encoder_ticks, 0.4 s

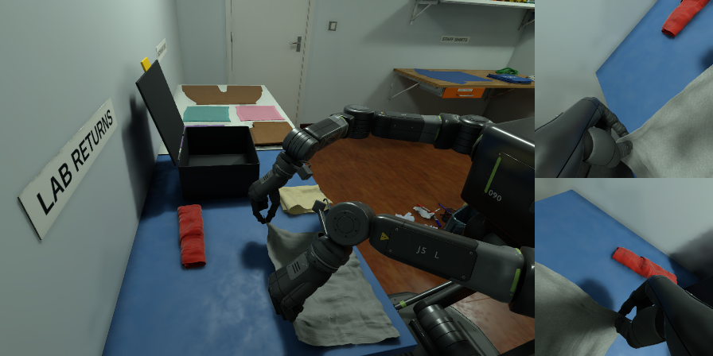R joints 98 29 -86 69 70 -65 46, 682 -150 81, -10 11 -99, 99 0 -10, 0, tips 16 42 122, 17 54 124, 7 45 63, -10 43 56, -22 42 51. L joints 106 18 -103 65 72 -68 49, 683 120 81, -10 14 -98, -99 0 10, 0, tips 14 -42 124, 17 -54 125, 6 -45 63, -10 -43 56, -22 -41 51. Torso joints 188. Base. Camera 812 411 577, -19 -82 -53, -98 19 5
3159,2378,1064,2837,2850,1303,2574,0,16,42,122,17,54,124,7,45,63,-10,43,56,-22,42,51,3259,2257,882,2786,2868,1276,2607,0,14,-42,124,17,-54,125,6,-45,63,-10,-43,56,-22,-41,51,188,0,0,2048

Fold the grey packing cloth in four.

3149,2364,1065,2806,2810,1354,2572,0,17,52,118,19,42,119,7,45,63,-11,43,56,-22,42,51,3247,2241,878,2751,2824,1318,2617,0,17,-57,118,20,-39,119,6,-45,63,-10,-43,56,-21,-41,51,188,0,0,2048
